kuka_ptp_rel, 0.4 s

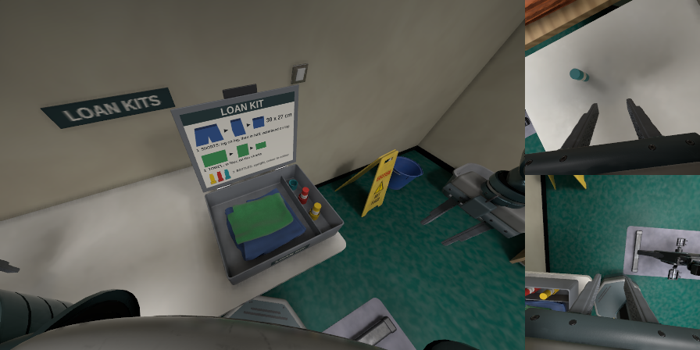R joints 85 86 -82 134 -88 92 -69, 382 -434 268, 0 0 -100, -89 -45 0, 50. L joints 88 127 -108 113 -109 72 -87, 133 751 150, -4 19 -98, 98 21 0, 60. Torso joints 798. Base. Head 7 49. Camera 129 10 720, 65 8 -75, 12 -99 0

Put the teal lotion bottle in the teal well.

R: PTP_REL {A1 -0.20, A2 0.02, A3 -0.17, A4 0.02, A5 -0.27, A6 -0.26, A7 0.00}
L: PTP_REL {A1 1.09, A2 4.24, A3 -2.61, A4 -9.24, A5 2.22, A6 -3.72, A7 -6.36}
SET_torso({t1 2.0})
